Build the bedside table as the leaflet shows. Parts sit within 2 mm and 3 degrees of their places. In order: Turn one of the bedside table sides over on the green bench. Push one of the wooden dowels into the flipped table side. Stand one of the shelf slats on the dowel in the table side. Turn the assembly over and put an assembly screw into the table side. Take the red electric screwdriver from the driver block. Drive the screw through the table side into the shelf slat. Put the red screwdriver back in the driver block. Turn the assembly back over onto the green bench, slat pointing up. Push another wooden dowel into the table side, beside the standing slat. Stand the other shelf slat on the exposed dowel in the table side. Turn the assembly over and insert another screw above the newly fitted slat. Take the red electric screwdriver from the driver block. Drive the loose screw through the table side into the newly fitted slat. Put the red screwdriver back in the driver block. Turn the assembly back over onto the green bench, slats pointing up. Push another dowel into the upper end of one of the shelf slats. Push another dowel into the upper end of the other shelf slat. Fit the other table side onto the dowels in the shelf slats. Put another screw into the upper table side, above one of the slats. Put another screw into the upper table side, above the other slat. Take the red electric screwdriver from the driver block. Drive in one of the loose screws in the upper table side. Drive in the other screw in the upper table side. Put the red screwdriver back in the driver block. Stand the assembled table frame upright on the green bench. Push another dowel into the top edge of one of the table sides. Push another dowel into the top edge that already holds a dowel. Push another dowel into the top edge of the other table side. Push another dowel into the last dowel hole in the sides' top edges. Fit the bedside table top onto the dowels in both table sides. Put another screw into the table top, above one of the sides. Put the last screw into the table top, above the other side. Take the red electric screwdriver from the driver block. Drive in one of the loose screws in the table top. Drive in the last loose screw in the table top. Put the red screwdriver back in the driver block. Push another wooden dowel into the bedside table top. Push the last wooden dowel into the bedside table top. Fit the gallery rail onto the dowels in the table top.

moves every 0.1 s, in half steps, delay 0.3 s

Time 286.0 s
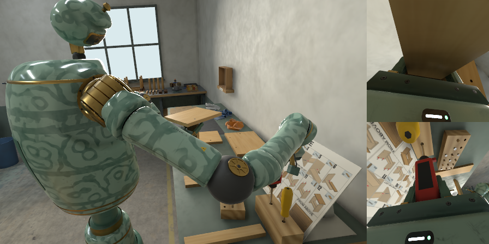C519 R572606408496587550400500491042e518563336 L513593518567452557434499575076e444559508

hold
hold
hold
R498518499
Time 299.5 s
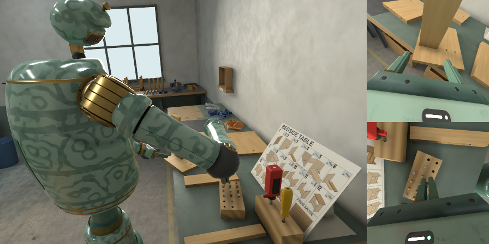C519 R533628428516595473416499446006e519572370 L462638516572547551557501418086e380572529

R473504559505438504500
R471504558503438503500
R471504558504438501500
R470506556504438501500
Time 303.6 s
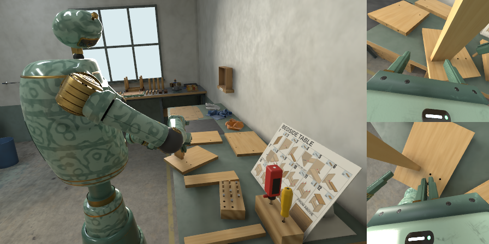C519 R494633508512591540595500470006e483574414 L469638539582547531534502406086e392572573

hold
R497528501
R498554499
R498540499
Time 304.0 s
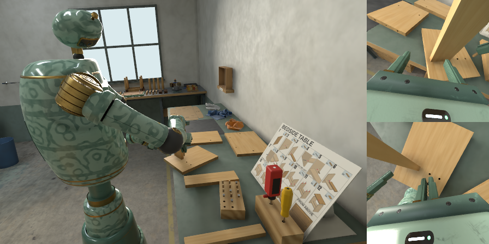C519 R494633508512590541595500470006e483574414 L469637538582547531534502406086e392572572

R498512499
hold
hold
hold
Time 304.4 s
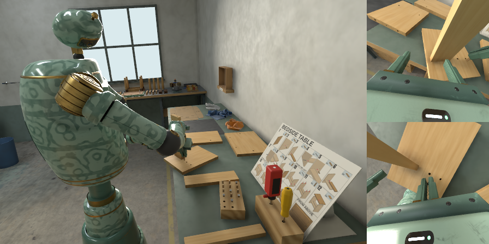C519 R494641508512591541595500470006e481577415 L469637538582547531534502406086e392572573

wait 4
R505504510
R512510521
R515514526499500497500
R514516523
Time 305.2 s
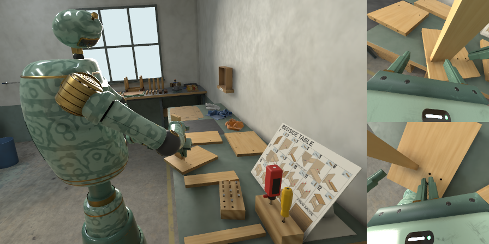C519 R494641508512591541595500470006e481577416 L469637538582547531534502406086e392572573

R508516515
R503516505
R498516499
R499514497
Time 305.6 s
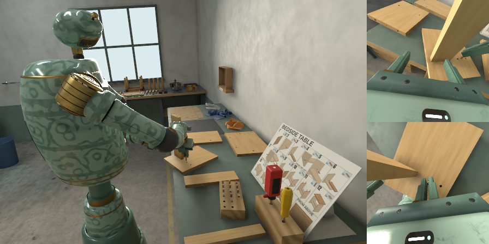C519 R497644513513591540595499470006e478576422 L469638538582547531534502406086e392572573

R501510498
R500508500
hold
R502506501
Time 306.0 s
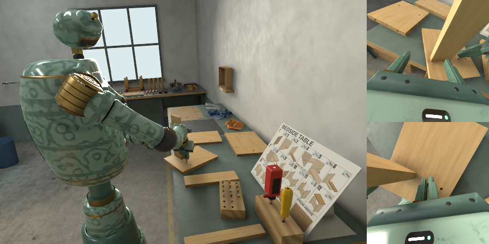C519 R497647513513591540595499470006e477577423 L469637538582547531534502406086e392572573

hold
hold
R502502501
R502500501500500500510
R502500501500500500509
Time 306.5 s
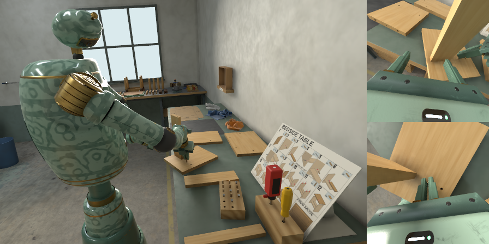C519 R496648513513591540595499470006e477577423 L468637538582547531534502406086e392572572

hold
hold
R498494499
R500482500
R500472500
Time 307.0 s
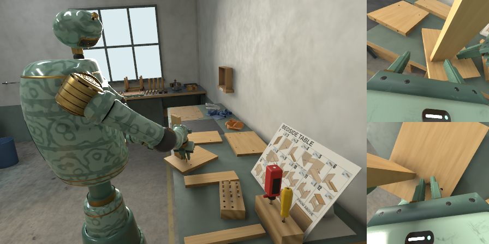C519 R497648514513591540595499470015e477577423 L469637538582547531534502406086e392572573

R500478500
hold
hold
R500500500500500500485
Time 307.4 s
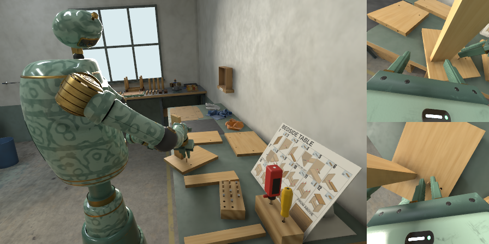C519 R497644514513591540595499470015e479576422 L469637538582547531534502406086e392572573

hold
hold
hold
R498502499
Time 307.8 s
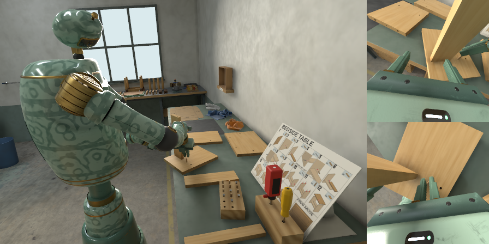C519 R497644514513591540595499470000e479576422 L469637538582547531534502406086e392572573

R499514502
R499526502
R499532502
R500536500
R500532500
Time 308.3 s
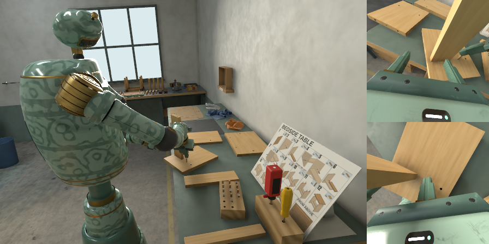C519 R497646514513591540595499470000e478576423 L469637538582547531534502406086e392572573

hold
hold
hold
R498512499
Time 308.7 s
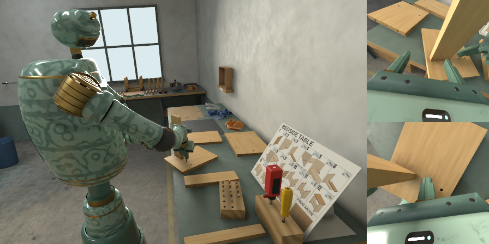C519 R497647514514590541595499470000e477577424 L468637537583547531534502406086e392572572

R499492496497502501500
R505464483499508502500
R517438466499514502519
R534454433498528506500
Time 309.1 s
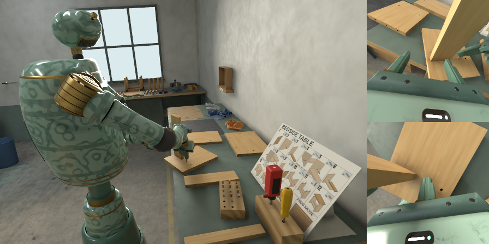C519 R497647514513591540595499470000e478577423 L469638538582548531534502406086e392573573

R549480404498544508500
R556494388496552505500
R557496384496552505500
R553494383497552503500
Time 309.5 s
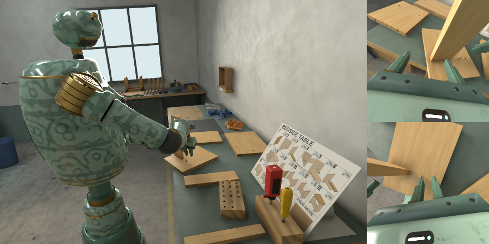C519 R503638500518592536587502451019e484575410 L469637538582547531534502406086e392572573

R552492380497554501500
R552492382498556499500
R550492381498556499500
R546490380497554497500
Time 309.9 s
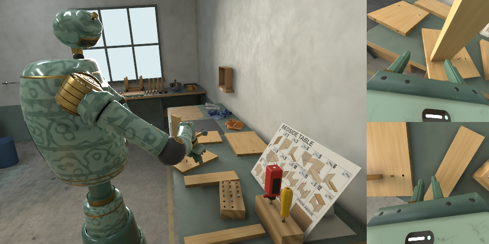C519 R515636475528593525561503421019e485575391 L469637538582547531534502406086e392572573

R546490380497554497500e487492433
R543492377497556495500
R540492380498556493500
R534496399498548493500
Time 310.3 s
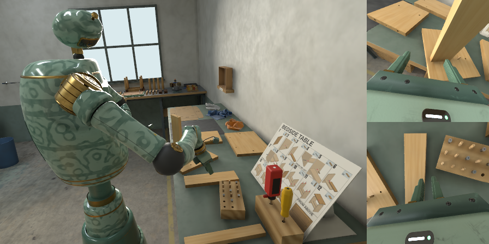C519 R526635449537592511524501403019e484573375 L469637538582547531534502406086e392572573

R526498422497536495500
R514500456499520497500
hold
hold
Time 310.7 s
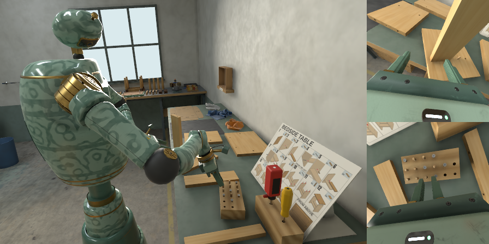C519 R533634427542591496489500401019e481570365 L469637538582547531534502406086e392572573

hold
hold
hold
hold
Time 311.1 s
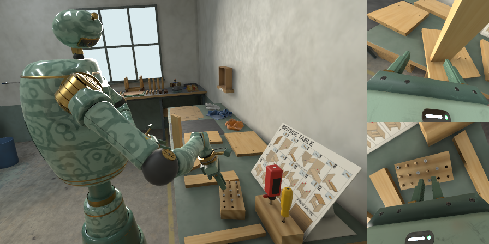C519 R533634426542590494486500401019e481570364 L469637538582547531534502406086e392572573

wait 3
R503526497
R508550496
R505550497
R500536500
R498518499
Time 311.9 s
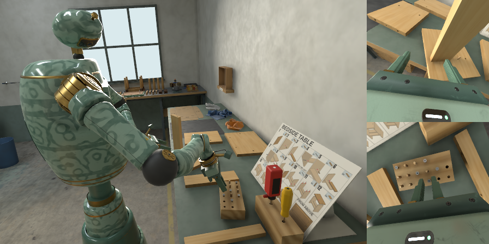C519 R534639425542591494486500401019e480572366 L469637538582547531534502406086e392572573

hold
hold
R498498499500500500481
hold
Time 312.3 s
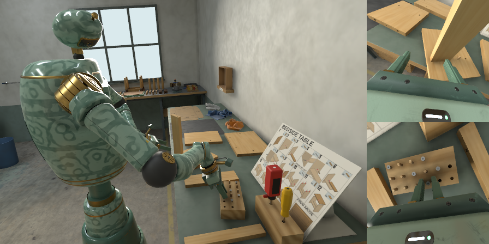C519 R535644425542590494486500401019e479574367 L469637538582547531534502406086e392572573

hold
R500500500
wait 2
R500486500 L502498488485498502500
R500470500 L503498476468498503500
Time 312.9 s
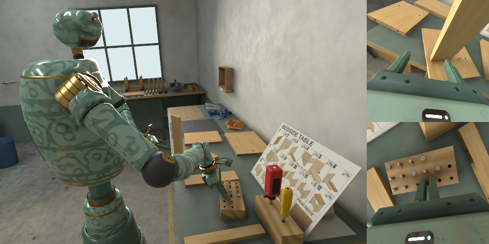C519 R534644425542590494486500401008e479574367 L469637538582547531534502406086e392572573

R500456500 L504498466455496505500
R500448500 L507498458445494508516
R502432501 L512496454442492511500
R508418500 L515494452441490513500
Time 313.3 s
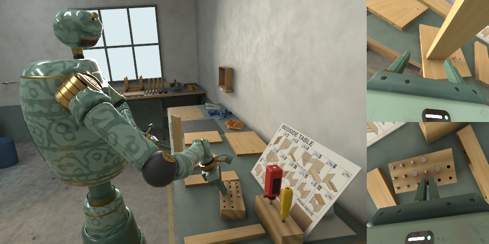C519 R534640425542590494486500401008e480573366 L469637535581553524536487407086e392572573

R527408508 L516492450443488516500
R548406513 L517494453445486516500e522488503
R558406516 L519494452445482521500
R560410517 L519494452449480524500
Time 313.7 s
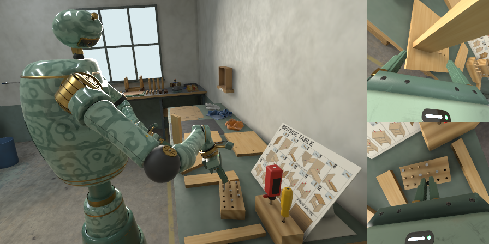C519 R537621426542590494486500401008e483566364 L472637523574567501546450427102e393569575

R548424515 L518494449452478527500
R536438511 L518494449453476529500
R519464506 L521494448457472531500
R508488500 L522494448462468534500
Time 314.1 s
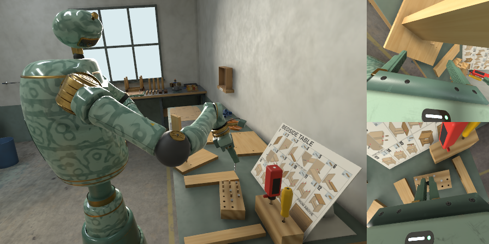C519 R549603429542591494486500401008e490558369 L477636512563576483565436459102e400568574

L524494449466466535500
L526494450470464537500
L529496455474460536500
L532494458477458535500
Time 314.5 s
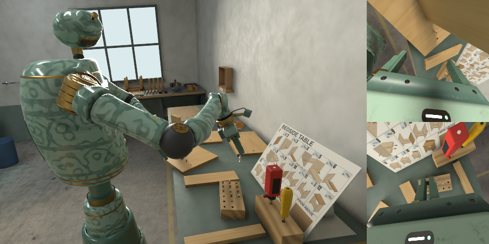C519 R552598430542591494486500401008e492556371 L482635501549583473585448495102e410569569

L535494461481454534500
L537494461486450531500
L539496464489448528500
L542498467490446524500
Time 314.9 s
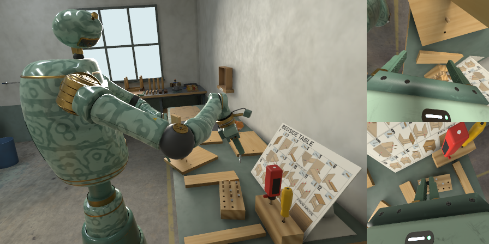C519 R552598430542590494486500401008e492556371 L489634492536589471591474532102e422571560

L544500468494444519500e546500445
L544498468496442513500
R498498499 L544500468498442508500
L546502468497440501500
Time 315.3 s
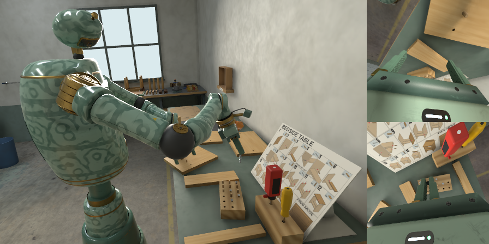C519 R552598430542590494486500401008e492556371 L498633484530593478573493568102e433572548

L545504470498440493500
L547504471496442486500
L547506471494444479500
L544506472493448475500
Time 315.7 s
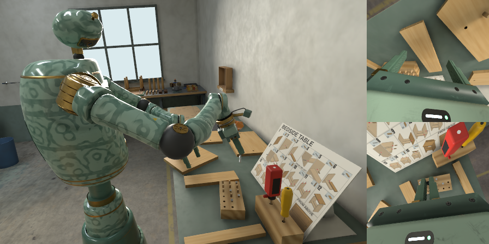C519 R551598430542590494486500401008e492556371 L508634477535593490537496593102e439574534

L539504477494458473500
L529502482493468475500
L516502490497482484500
hold
